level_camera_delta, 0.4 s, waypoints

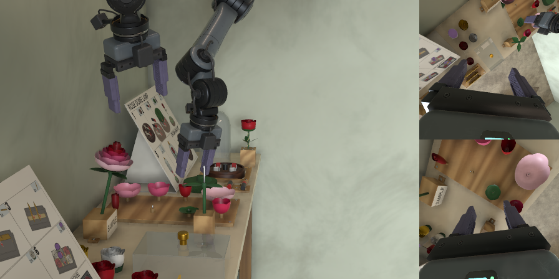R -43 422 1530, -20 96 18, 83 7 56, 62. L -136 183 1190, 4 95 32, 80 -23 56, 94. Base. Camera 565, 0 22 98, 100 0 0

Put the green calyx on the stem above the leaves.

R486556530518447510500 L500500500 B500500500
